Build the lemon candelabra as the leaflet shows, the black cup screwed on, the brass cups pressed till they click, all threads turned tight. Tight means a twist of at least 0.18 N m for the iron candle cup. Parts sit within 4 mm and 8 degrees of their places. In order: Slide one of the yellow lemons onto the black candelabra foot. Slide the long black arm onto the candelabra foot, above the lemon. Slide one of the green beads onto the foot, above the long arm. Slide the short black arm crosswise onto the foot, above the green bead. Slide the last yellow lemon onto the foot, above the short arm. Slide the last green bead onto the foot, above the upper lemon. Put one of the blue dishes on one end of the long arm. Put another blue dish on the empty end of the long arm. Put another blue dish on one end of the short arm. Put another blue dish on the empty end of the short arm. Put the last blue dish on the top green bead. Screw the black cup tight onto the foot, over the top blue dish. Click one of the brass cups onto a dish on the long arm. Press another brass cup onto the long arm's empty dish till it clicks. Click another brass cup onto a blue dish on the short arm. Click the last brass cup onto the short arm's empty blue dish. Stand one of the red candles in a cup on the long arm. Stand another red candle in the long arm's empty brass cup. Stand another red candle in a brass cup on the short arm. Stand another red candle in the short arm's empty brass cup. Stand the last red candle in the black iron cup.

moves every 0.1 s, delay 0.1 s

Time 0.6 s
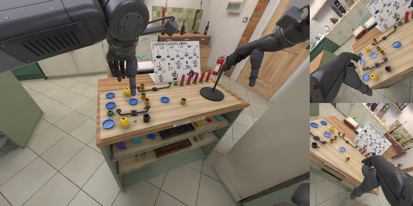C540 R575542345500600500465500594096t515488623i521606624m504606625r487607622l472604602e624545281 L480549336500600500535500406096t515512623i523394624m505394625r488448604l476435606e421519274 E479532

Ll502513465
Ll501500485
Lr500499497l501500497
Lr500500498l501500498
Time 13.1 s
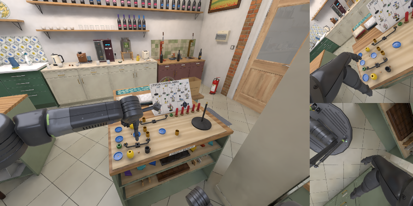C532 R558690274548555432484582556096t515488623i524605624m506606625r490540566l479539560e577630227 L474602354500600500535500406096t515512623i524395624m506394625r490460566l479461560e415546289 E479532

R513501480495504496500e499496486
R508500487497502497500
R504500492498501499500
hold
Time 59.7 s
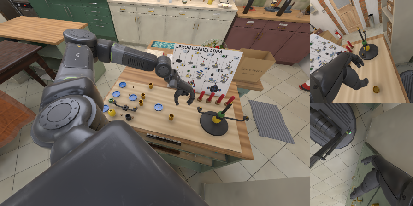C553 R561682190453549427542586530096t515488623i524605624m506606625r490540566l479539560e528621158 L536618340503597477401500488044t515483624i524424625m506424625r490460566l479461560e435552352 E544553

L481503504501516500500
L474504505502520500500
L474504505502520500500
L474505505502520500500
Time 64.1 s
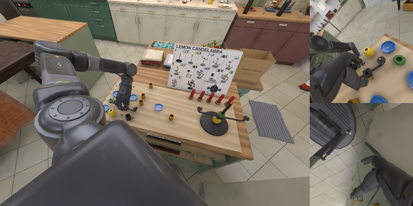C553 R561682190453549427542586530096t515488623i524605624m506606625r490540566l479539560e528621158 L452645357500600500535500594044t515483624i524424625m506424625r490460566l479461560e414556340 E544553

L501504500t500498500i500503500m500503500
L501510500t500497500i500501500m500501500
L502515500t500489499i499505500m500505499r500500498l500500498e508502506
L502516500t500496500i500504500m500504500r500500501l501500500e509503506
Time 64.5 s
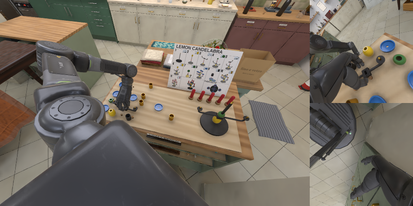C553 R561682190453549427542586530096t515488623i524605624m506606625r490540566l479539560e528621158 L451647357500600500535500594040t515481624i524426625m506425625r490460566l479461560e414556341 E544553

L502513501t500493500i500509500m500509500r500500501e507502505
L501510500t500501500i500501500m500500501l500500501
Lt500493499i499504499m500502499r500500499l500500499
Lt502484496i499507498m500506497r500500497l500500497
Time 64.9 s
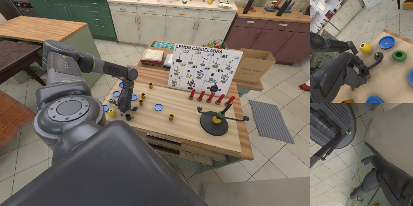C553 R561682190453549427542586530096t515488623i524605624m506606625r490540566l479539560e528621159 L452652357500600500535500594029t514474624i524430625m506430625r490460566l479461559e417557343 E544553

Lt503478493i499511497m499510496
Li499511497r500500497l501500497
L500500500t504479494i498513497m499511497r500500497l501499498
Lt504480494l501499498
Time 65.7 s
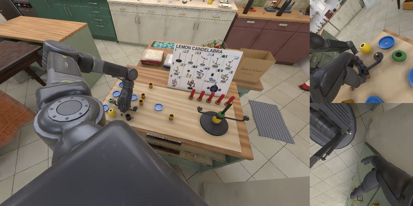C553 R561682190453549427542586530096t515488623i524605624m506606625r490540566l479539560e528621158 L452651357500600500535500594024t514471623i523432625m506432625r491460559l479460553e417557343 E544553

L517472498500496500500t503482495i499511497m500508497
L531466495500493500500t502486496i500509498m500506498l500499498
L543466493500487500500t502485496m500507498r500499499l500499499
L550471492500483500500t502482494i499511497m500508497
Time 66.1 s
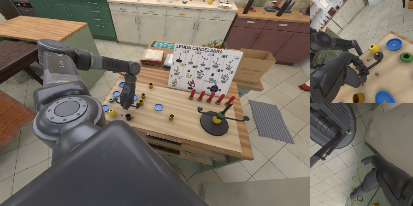C553 R561682190453549427542586530096t515488623i524605624m506606625r490540566l479539560e528621158 L462639355501600501526499597025t514472624i524432625m506432625r490459557l479459551e417555342 E544553

L554476492499480500500t502479493m500509496r500498499
L555479492499480500500t503478492i498512496m500510496
L555479492500479500500t503477492i499514496m499511496
L555480492500479500500e519495511
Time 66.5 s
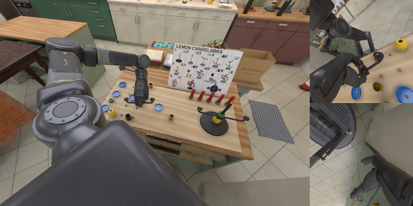C553 R561682190453549427542586530096t515488623i524605624m506606625r490540566l479539560e528621158 L480632352500600500502500600024t514471623i523432625m507432625r490458556l478458551e421555345 E544553

L555480492500479500500e519495510
L555480492500480500500e521498510
L555481492500480500500e520499509
L555481492500479499500e522497509
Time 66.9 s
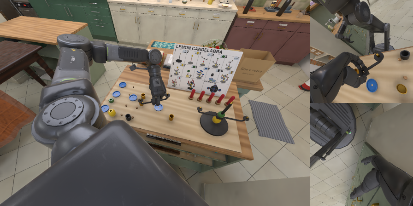C553 R561683190453549427542586530096t515488623i524605624m506606625r490540566l479539560e528621158 L501625349499600500474500597024t514472623i524432625m506432625r490457556l478458551e429555350 E544553

L555480492500479499500e524495509
L555479492500479499500e524495508
L554481491500480500500e526494508
L555480492500479500500e530491508
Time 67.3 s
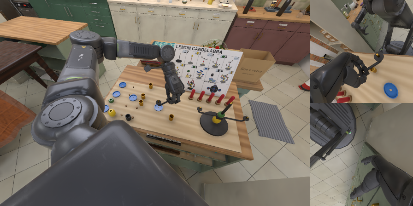C553 R561683190453549427542586530096t515488623i524605624m506606625r490540566l479539560e528621158 L525617345500600500445500583024t514472623i524432625m506432625r490457556l478458551e442553354 E544553

L555480492500479500500
L555479492501479499500
L555480492501480499500
L555480492501479499500
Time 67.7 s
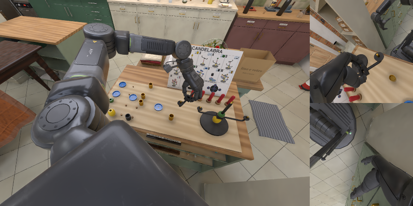C553 R560682190453549427542586530096t515488623i524605624m506606625r490540566l479539560e528621158 L547608342499600500424499565024t514472623i524432625m506432625r490457556l478458551e455548357 E544553

L555480492500479499500e540482500
Re500499500 L555480492500479499500
L555480492500480500500
L555479492501481500500
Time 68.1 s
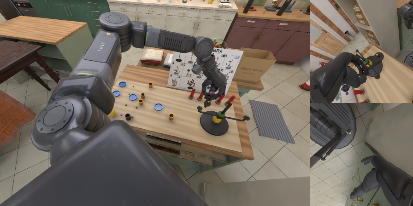C553 R560682190453549427542586530096t515488623i524605624m506606625r490540566l479539560e528621158 L568601339500600499409500541024t514472623i524432625m506432625r490457556l478458551e472540356 E544553

L551482493501485500500
L544484494501490499500
L532487496501495499500
L521492498
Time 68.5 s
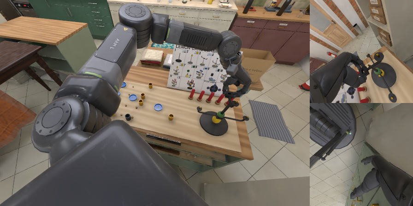C553 R560683190453549427542586530096t515488623i524605624m506606625r490540566l479539560e527621158 L586595336499600500403500526024t514472623i524432625m506432625r490457556l478458551e487536352 E544553

L510497500
L504500501
hold
hold
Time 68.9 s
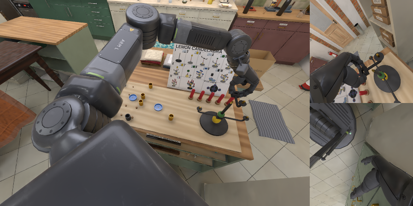C553 R560682190453549427542586530096t515488623i524605624m506606625r490540566l479539560e527621158 L589595336500600500403500526024t514472623i524432625m506432625r490457556l478458551e490536351 E544553

hold
hold
hold
L498499500
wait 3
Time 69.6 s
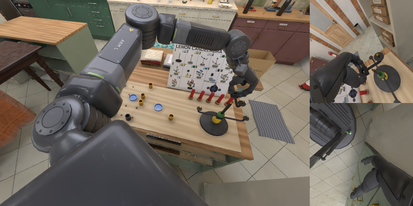C553 R560683190453549427542586530096t515488623i524605624m506606625r490540566l479539560e527621158 L588595336500600500403500526024t514472623i524432625m506432625r490457556l478458551e489536351 E544553

L498500493500500501500
L496502486
L495503483501500502500
L495504487
L497506492
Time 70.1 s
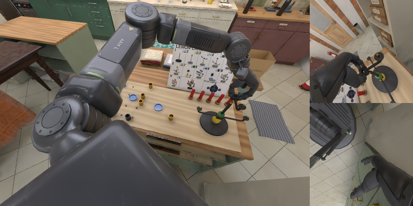C553 R560683190453549427542586530096t515488623i524605624m506606625r490540566l479539560e527621158 L587596331498600501403498526024t514472623i524432625m506432625r490457556l478458551e489534351 E544553

L499507497500500501500t503476492i497514496m500510497
L500508500e503500499
L500509501
L500509500
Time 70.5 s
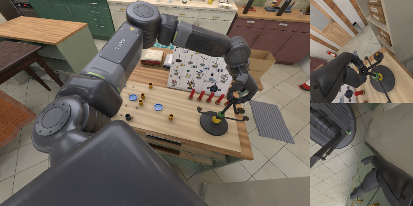C553 R560683190453549427542586530096t515488623i524605624m506606625r490540566l479539560e527621158 L586599330497600501403497526024t514472624i523432625m506432625r490457556l478458551e490535350 E544553

L500509500
L500509500
L500508501
L499505501
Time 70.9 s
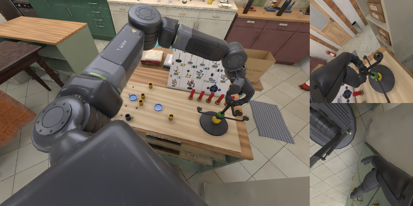C553 R560683190453549427542586530096t515488623i524605624m506606625r490540566l479539560e527621158 L586604330497600501403497526024t514471624i523432625m506432625r490457556l478458551e491537351 E544553

hold
L499499500
hold
hold
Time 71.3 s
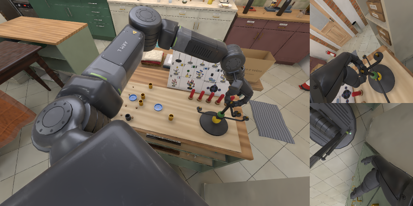C553 R560683190453549427542586530096t515488623i524605624m506606625r490540566l479539560e527621158 L586605330497600501403497526024t514471624i523432625m506432625r490457556l478458551e491537351 E544553

L500513501493500502500
L500526503486500503500
L500536504482500505500
L501534504482500504500
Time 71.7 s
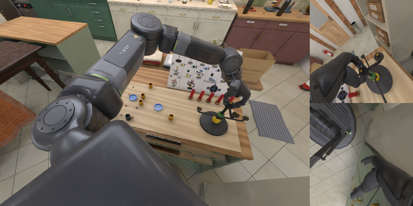C553 R560683190453549427542586530096t515488623i524605624m506606625r490540566l479539560e527621159 L586611330494599489403497526024t513471623i523432625m506432625r490457556l478458551e492548352 E544553

L500528502489500503500e507527497
L500521501
L500513500
L499511500500500500500t502482495i499510498m500508498
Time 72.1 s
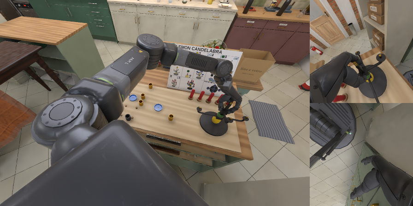C553 R560683190453549427542586530096t515488623i524605624m506606625r490540566l479539560e527621158 L587621330490597477404497527024t514471624i523432625m506432625r490457556l478458551e493556350 E544553

L499506500t501494498i500504499m500503499
Lt500501500i500499500m500499500
L500500500t500501500
L500496501t500501500i500498500m500498500
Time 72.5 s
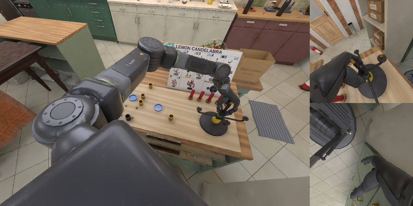C553 R560683190453549427542586530096t515488623i524605624m506606625r490540566l479539560e527621159 L587625330490597477404497527027t514473624i523431625m506431625r490457556l478458551e494558350 E544553

L500487500t500502500i500498500m500498500
L500476500t500507500i500494500m500494500r500501501l500501501
L499462500500501500500t501509500i500494500m500494500r500503503l500502504
Re500501500 L499452500500502500500t501504501i501499500m500498500r500502506l500501503e496474502
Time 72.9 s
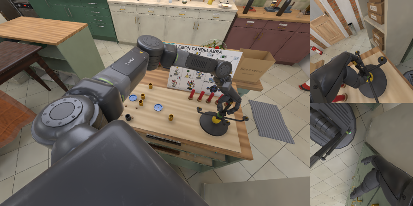C553 R560683190453549427542586530096t515488623i524605624m506606625r490540566l479539560e527621158 L587619330490597477404497527036t514477624i523427626m506427625r490458557l478459552e493554351 E544553

L497443499500505500500t501506501i501496500m500496500r500501504l501501506e497471501
L495440498500508500500t501507500i501494500m500494500r500500503l501501504e497473500
L492439497499511500500i500493500m500493500r500500502l501501504e497476499
L488439496499513500500r500500502l500500502e498475498
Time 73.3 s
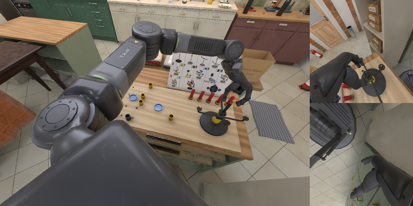C553 R560683190453549427542586530096t515488623i524605624m506606625r490540566l479539560e527621159 L585596330489597477406497534050t515485624i524421626m506421625r490460562l479461558e491543351 E544553

L480444494500514500500t500502500r500500502e493476499
L471449491500514500500r500500502l500500501e485481502
L459467487499514500500r500500502e474487506
L449485484499515500500r500500502
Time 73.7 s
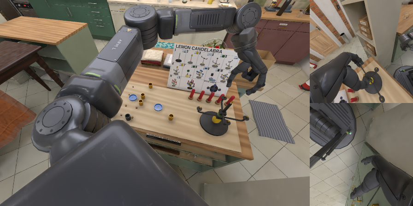C553 R560682190453549427542586530096t515488623i524605624m506606625r490540566l479539560e527621158 L578577327486597480413497549055t515488624i524418626m506418625r490460564l478461559e488536351 E544553

L444504483499515501500
L443513483499515501500
L444518483499514501500e459511507
L447518484500513500500
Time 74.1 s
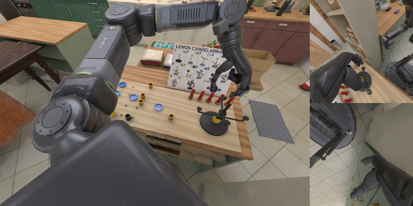C553 R560683190453549427542586530096t515488623i524605624m506606625r490540566l479539560e528621158 L554576320482597483426498567056t515489624i524418626m506418625r490460566l479461559e469538356 E544553

L465512489500509500500
hold
L499502499
hold
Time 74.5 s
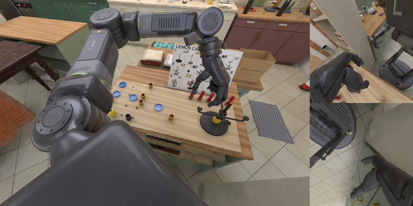C553 R561683190453549427542586530096t515488623i524605624m506606625r490540566l479539560e528621158 L543580317481597485433498574056t515489624i524418626m506418625r490460566l479461559e463539356 E544553

hold
hold
hold
L501500500
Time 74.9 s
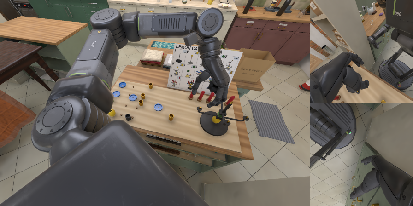C553 R560683190453549427542586530096t515488623i524605624m506606625r490540566l479539560e528621158 L542580317480597485433498574056t515489624i524418626m506418625r490460566l479461559e463540356 E544553

hold
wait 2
L479506494500505500500
L457513487500511500500
L443518485499514500500e458511498
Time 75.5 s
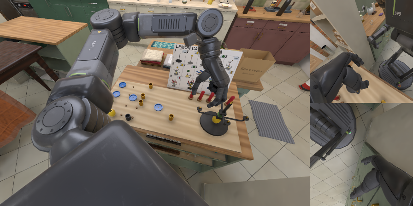C553 R560683190453549427542586530096t515488623i524605624m506606625r490540566l479539560e527621158 L537582315479597485437498577056t515489624i524418626m506418625r490460566l479461559e457542356 E544553

L442518489499514500500e459509495
L442518495499515500500
L443518500500515501500
L444518508500515501500
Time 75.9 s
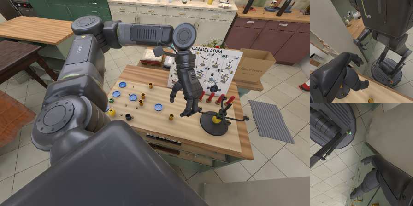C553 R561682190453549427542586530096t515488623i524605624m506606625r490540566l479539560e528621158 L515589312477597489453499588055t515489624i524418626m506418625r490460566l479461559e440546354 E544553

L445519514500514501500
L446518520499514501500
L447518524499515501500
L449517527500515501500
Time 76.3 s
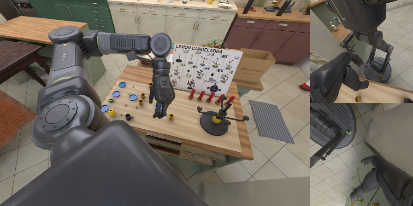C553 R561682190453549427542586530096t515488623i524605624m506606625r490540566l479539560e528621158 L493596318476597493471499596055t515489624i524418626m506418625r490460566l479461559e423550347 E544553

L450517528500515501500
L450517528500514501500
L450517528500514501500
L449517527500514501500
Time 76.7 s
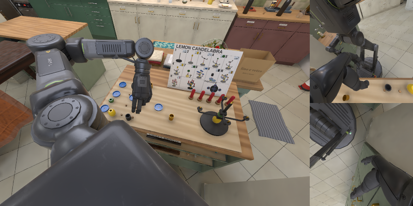C553 R561682190453549427542586530096t515488623i524605624m506606625r490540566l479539560e528621158 L472603329475597498490499600055t515489624i524418626m506418625r490460566l479461559e411551339 E544553

L450519526500515501500
L451524525500515501500
L454529523500514501500
L457536519500513501500
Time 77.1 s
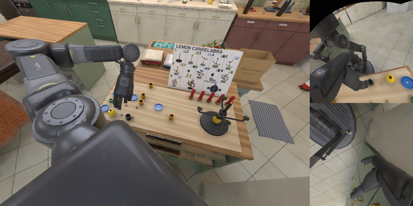C553 R561682190453549427542586530096t515488623i524605624m506606625r490540566l479539560e528621159 L454611338475597502508500600055t515489624i524418626m506418625r490460566l479461559e405551333 E544553

L461541516500511501500
L468542511501508500500
L476539507501505500500
L484531504
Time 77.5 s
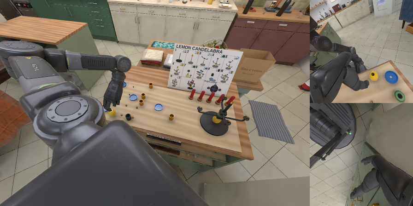C553 R561682190453549427542586530096t515488623i524605624m506606625r490540566l479539560e528621159 L437628345475597506523500597055t515489624i524418626m506418625r490460566l479461559e402551330 E544553

L491520502
L497510500500501500500
L500505499
hold
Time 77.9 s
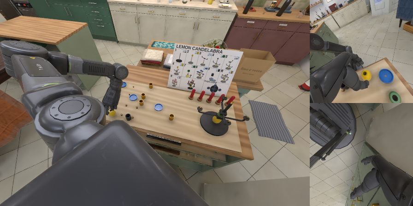C553 R561682190453549427542586530096t515488623i524605624m506606625r490540566l479539560e528621158 L434636345475597506524500597055t515489624i524418626m506418625r490460566l479461559e402551330 E544553

hold
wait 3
L502498500
L503498500
hold
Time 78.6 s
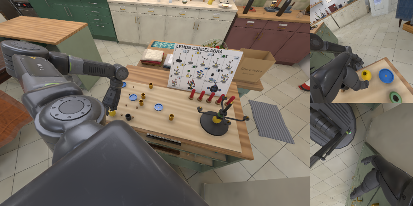C553 R561682190453549427542586530096t515488623i524605624m506606625r490540566l479539560e528621159 L434636345475597506525500597055t515489624i524418626m506418625r490460566l479461559e402551330 E544553

hold
L501499500
hold
L501504500t500498500i500501500m500501500
L501512500t500492500i500503500m500503500r500500499l500500499
L501520500t500498500i500501500m500501500r500499500l501500500
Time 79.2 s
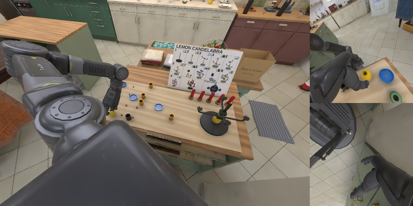C553 R561682190453549427542586530096t515488623i524605624m506606625r490540566l479539560e528621159 L434637345475597506525500597055t515488624i524418626m506418625r490460566l479461559e403551331 E544553

L501526500t500492500i500504500m500504500r500500499l500500499
L501525500t500499500i500502500m500502500r500500501l500500501
L501517500t500494500i500508500m500507500
L501507499t500497500i500505500m500510500
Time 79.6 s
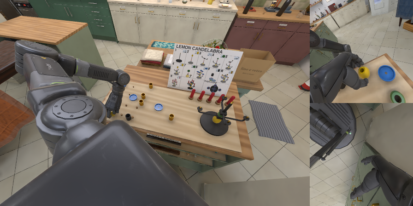C553 R561682190453549427542586530096t515488623i524605624m506606625r490540566l479539560e528621158 L434647345475597506525500597045t515482624i523422626m506422625r490460566l479461559e407554335 E544553

Li500505500m500505500
Lt500497500i500505500m500505500
L501499501t500494499i500504499m500502499r500500499l500500499
Lt501484496i499507498m500507497r500500497l501500497
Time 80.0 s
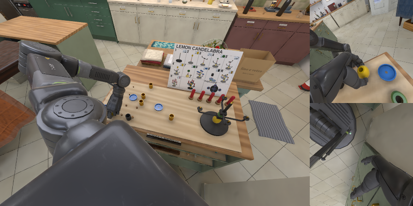C553 R561682190453549427542586530096t515488623i524605624m506606625r490540566l479539560e528621159 L434648345475597506525500597037t515480624i524428626m506427626r490460566l478461560e407554335 E544553

Lt501482496i499508498m500507497
Lr500500497
L502498499t502483496i499510498m499509498r500500497l501500497
L502493499r500500497
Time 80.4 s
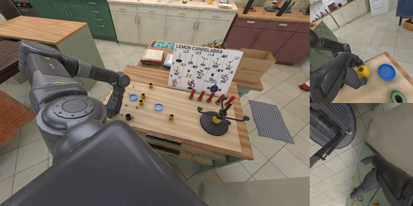C553 R561682190453549427542586530096t515488623i524605624m506606625r490540566l479539560e528621158 L434648345475597506525500597034t515478624i524429625m507428625r490460563l479461557e407554335 E544553

L503485500r500500497
L511476500500498501500i499509498m500508498r500500497l500500498
L524469499500496501500
L539468498500493500500t501480495i499510498m500509497r500499497l500500498
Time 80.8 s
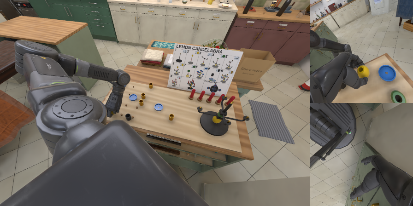C553 R561682190453549427542586530096t515488623i524605624m506606625r490540566l479539560e528621158 L435643345475597506524500597034t515478624i524429625m506429625r490460560l479461554e406553334 E544553

L549471498500490500500t502478494i499512497m500510496l500499498
L555476498500488500500t502475493i499513497m500511496
L558479498500486500500t502476493r499499499
L559481497500485500500l500499499
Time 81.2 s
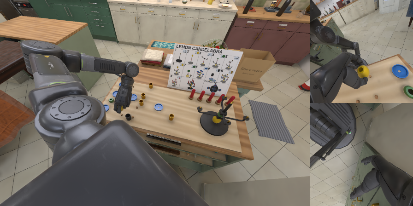C553 R561682190453549427542586530096t515488623i524605624m506606625r490540566l479539560e528621159 L455631344474597503509500600033t515478624i524429625m506429625r491459557l479460552e413555340 E544553

L559482497500484500500r499499499
L559482497500484500500t502478494i498511498m500510497r500498499l500499499e530502519
L559482497500485500500e531500518
L558482498500485500500t502480495l500499500e531501516
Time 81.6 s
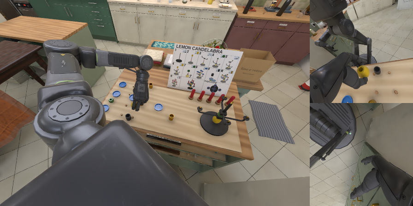C553 R561682190453549427542586530096t515488623i524605624m506606625r490540566l479539560e528621158 L475625343474596498490500600033t515477624i524429625m506429625r490458556l478459551e422556346 E544553

L559482498499485499500t502481495i499511497m500509497e533501515
L558482497499485499500i499510497
L559482497500485500500t501482496i499510498m500508498
L558482497501485500500t501483496
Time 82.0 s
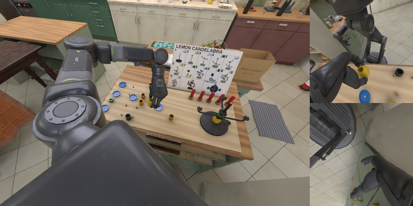C553 R561682190453549427542586530096t515488623i524605624m506606625r490540566l479539560e528621158 L498618341475596492470500596033t515478624i524429625m506429625r490457556l478458551e435557352 E544553

L558483497501484500500t501482496
L558482497500484499500e537496508
L558482497500485499500e536495506
L558482497500485499500t502483496i498509498e539493505
